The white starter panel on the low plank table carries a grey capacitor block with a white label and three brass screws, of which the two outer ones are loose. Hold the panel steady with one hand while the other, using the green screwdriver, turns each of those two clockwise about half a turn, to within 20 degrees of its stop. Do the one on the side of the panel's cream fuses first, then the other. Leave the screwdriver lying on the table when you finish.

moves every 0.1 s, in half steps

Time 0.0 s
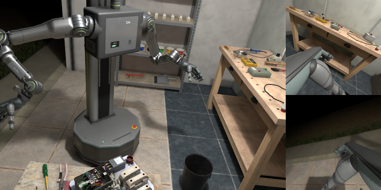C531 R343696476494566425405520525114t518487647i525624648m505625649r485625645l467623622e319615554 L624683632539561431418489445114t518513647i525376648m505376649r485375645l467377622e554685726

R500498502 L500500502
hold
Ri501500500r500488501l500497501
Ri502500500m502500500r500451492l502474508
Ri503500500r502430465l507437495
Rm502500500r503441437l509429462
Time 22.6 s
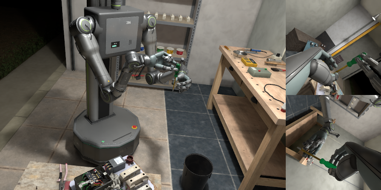C531 R561623537594509466534498594015t518539648i528572649m507572648r488551566l474550560e471685559 L566650540429500429429497571016t518460647i528427649m508427648r489452578l475454570e545698655

L486498488
L488498492
hold
hold
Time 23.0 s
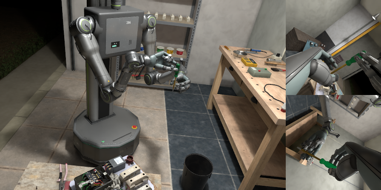C531 R561623537594509466534498594015t518539648i528572649m507572648r488551566l474550560e471685559 L564650538429500429429497571020t518463648i528426649m508425649r489452579l475454571e542698652

hold
Lt500498500m500501500
Lt500495500i500504500m500504500
hold
Lt500496500i500504500m500505500
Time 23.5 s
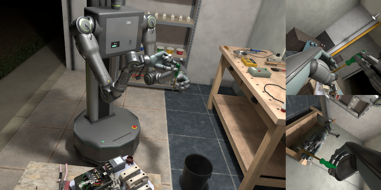C531 R561623537594509466534498594015t518539648i528572649m507572648r488551566l474550560e471685559 L564650538429500429429497571012t518459648i528429649m508429649r489452579l475454571e542698652

Lt500496500i500504500m500505500
Lt500496500i500504500m500505500
Lt500496500i500504500m500505500
Lt500496500i500504500m500505500
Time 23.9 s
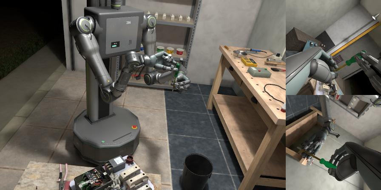C531 R561623537594509466534498594015t518539648i528572649m507572648r488551566l474550560e471685559 L564650538429500429429497571005t518456648i528433649m508434649r489452579l475454571e542698652

Lt500501500i500505500m500499500
Lt500498499i499500500m500501499
Lt501493498i499501499m500503498r500500499l500500499
R498498500 Lt501488496i499503498m499506498r500500496l500500497
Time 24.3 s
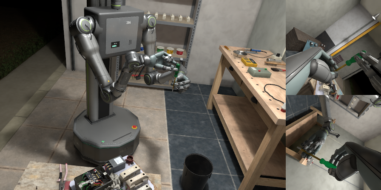C531 R561623537594509466534498594015t518539648i528572649m507572648r488551566l474550560e471685559 L564650538429500429429497571004t518455648i528434649m508434649r489452578l475454570e542698652

Lt501488496i499505498l501500497
Lr500500496l501499497
Lm500506497r500500497l501499497
Lr500500497l501499497
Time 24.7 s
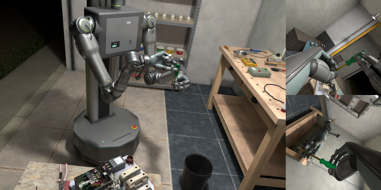C531 R561623537594509466534498594015t518539648i528572649m507572648r488551566l474550560e471685559 L564650538429500429429497571002t518455648i528435649m507435649r489452573l475453566e542698652

Lr500500497l500499497
Lr500499497l500500497
Lr499499497l500500497
hold
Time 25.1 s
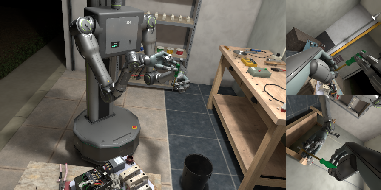C531 R561623537594509466534498594015t518539648i528572649m507572648r488551566l474550560e471685559 L564650538429500429429497571002t518455648i528435649m508435649r488452569l475452562e542698652

Lr499499498l500499498
L500498502
hold
L501498504r500498499l500499499
hold
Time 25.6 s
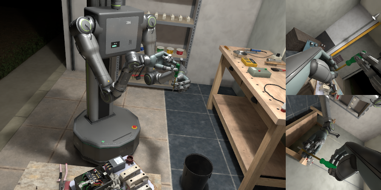C531 R561623537594509466534498594015t518539648i528572649m507572648r488551566l474550560e471685559 L564650538429500429429497571002t518455648i528435649m508435649r488450567l474451561e543698653

hold
hold
Rt501519494i498491497m500492497
Rt500507498i499497499m500497499
Rt500499500i500501500m500501500
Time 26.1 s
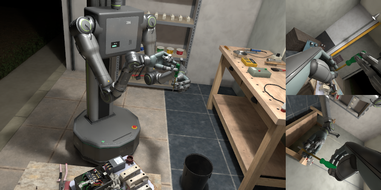C531 R561623537594509466534498594016t518539648i527572649m507572648r488551566l474550560e471685559 L564650538429500429429497571002t518455648i528435649m508435649r488449567l474450560e543698653

hold
Ri500501500m500501500
Rt500500499i500501500m500501500 L498498500
Rt500498500i500503500m500503500
Rt500492500i500507500m500507500r500498503l501498502
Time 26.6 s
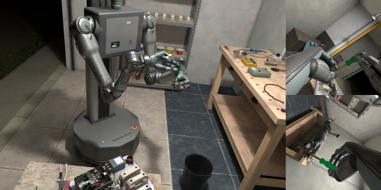C531 R561623537594509466534498594020t518537648i528575649m507575649r488551566l474550560e471685559 L564650538429500429429497571002t518455648i528435649m508435649r488449567l474450560e543698653

Rt500490500i500509500m500510500r500499505l500498504
Rt500492500m500507500r500496506l501498507
Rr500499507
hold
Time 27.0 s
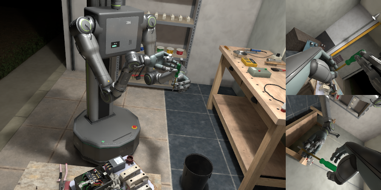C531 R561623537594509466534498594039t518527648i528584649m507584649r488547573l474547567e471685559 L564650538429500429429497571002t518455648i528435649m508435649r488449567l474450560e543698653

Rr500501504l500500502
Rl500500502
R496498503r500500502l500500502
R489498504l500500502
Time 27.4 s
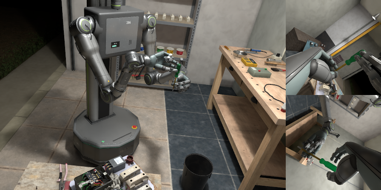C531 R561623537594509466534498594040t518527648i528584649m507584649r488548577l474547569e471685559 L564650538429500429429497571002t518455648i528435649m508435649r488449567l474450560e543698653

R479496508 Lt500490497r500499499
R466496512r500500501
R458494515
R460494515
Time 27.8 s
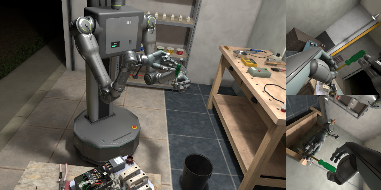C531 R556623538594509466534498594040t518527648i528584649m507584649r488548578l474547570e469686559 L564650538429500429429497571002t518455648i528435649m508435649r488449567l474450560e543698653

R470496513
R481498507
hold
hold
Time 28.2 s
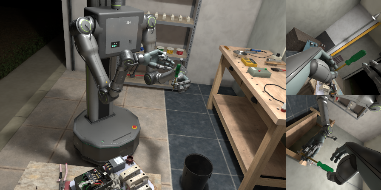C531 R553623540594509466534498594040t518527648i528584649m507584649r488548579l474547570e467687559 L564650538429500429429497571002t518455648i528435649m508435649r488449567l474450560e543698653

hold
hold
Rt505502501i501506501m500501501
Rt534519497i502528500m501516504r500499506l501500501
Rt557542483i503554491m500547503r498510541l500500520
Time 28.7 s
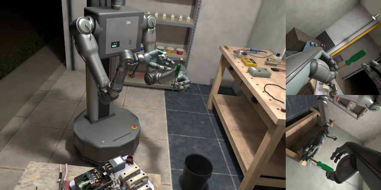C531 R553623540594509466534498594042t529531649i529594650m507588651r488548580l474547571e466687559 L564650538429500429429497571002t518455648i528435649m508435649r488449567l474450560e543698653

Rt555564462i503572470m499570490r492560564l491526548
Rt523572449m498571474r491613536l477576543
Rt492557457m498544477r494605500l476591512
Rt483531476i500511490m499520486r499558478l485569483
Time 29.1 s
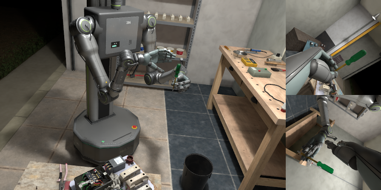C531 R553623540594509466534498594039t581611596i532664622m506671632r479650635l454615622e467687559 L564650538429500429429497571002t518455648i528435649m508435649r488449567l474450560e543698653

Rt490510493i500502498m499504496l497524486
Rt499501499i498481511m500489507r500498500l501507494
Rt503496503i497451516m500462515r501477511l503492505
Rt504495505i497442506m500440508r503450511l507470511
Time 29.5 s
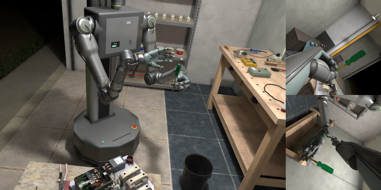C531 R553623540594509466534498594023t571621590i531655628m505668634r480661626l452641606e467687559 L564650538429500429429497571002t518455648i528435649m508435649r488449567l474450560e543698653

R498498502t505494505i498454494m500443495r504440500l508453506
Ri499477493m500467492r503456491l507457496
Rt502498501i499491496l504475493
Rt501499500i500496498m500495497r500494496l502489497
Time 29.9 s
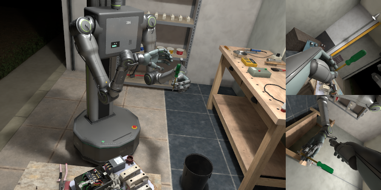C531 R553623540594509466534498594000t576615595i528599627m505604635r484596628l461590612e467687559 L564650538429500429429497571002t518455648i528435649m508435649r488449567l474450560e543698653

Rl501494498
R502498500i500499499m500498498 L498498500500502500500
R510502498 L500498500500506500500
R521504494500494502500 L500498500500512500500
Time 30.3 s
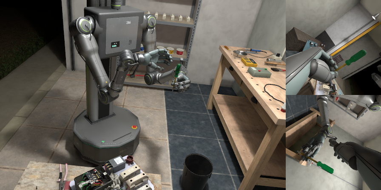C531 R553623540594509466534498594000t576614595i528596625m505600632r484593626l462582608e467687559 L564650538429500430430497571002t518455648i528435649m508435649r488449567l474450560e543698653

R537510492501488506500 L502498498500518500500
R547512488502478510500 L502498498500524500500
R555516487503468516500 L503498495500530500500
R553514487503462518500 L503498495500532500500
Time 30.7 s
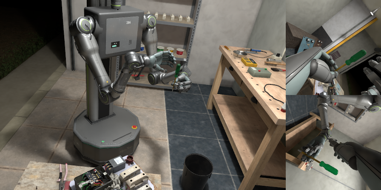C531 R560625539596513476525499597000t577614595i528596625m505600632r484593626l462582608e469683553 L564650538421500439439497579002t518455648i528435649m508435649r488449567l474450560e551696652

R549512488503458520500 L503496495500530500500
R545510488503456520500 L502496498500524500500
R541508491501454520500 L500496500500518500500
R541506493503458520500
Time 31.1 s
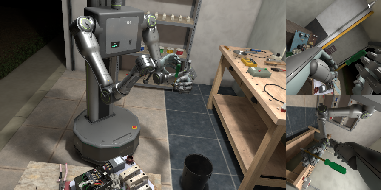C531 R569628538597524500501499600000t577614595i528596625m505600632r484593626l462582608e474674539 L564650538413500451451497587002t518455648i528435649m508435649r488449567l474450560e559693650

R541506493503464516500
R538508496502474512500 L498498500500502500500
R534510496501484508500
R528508497
